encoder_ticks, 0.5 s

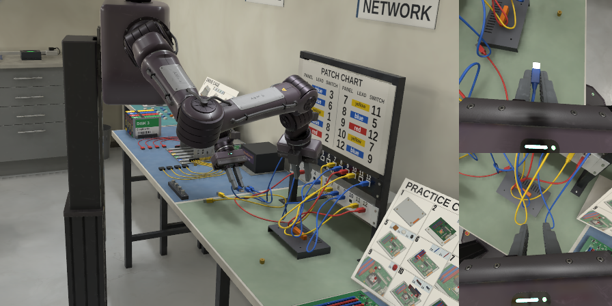R joints 32 61 -33 106 -74 -14 65, 492 -248 284, 27 33 -91, 77 -64 0, 23. L joints 7 48 -47 104 -35 -11 27, 380 65 132, 24 -67 -71, -94 -33 0, 13. Torso joints 925. Base. Camera 15 -1594 805, 19 93 -31, 98 -18 4
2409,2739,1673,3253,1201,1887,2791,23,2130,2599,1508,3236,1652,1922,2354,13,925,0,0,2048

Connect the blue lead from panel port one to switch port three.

2409,2738,1672,3253,1201,1887,2791,23,2018,2610,1557,3348,1840,1758,2452,0,925,0,0,2048
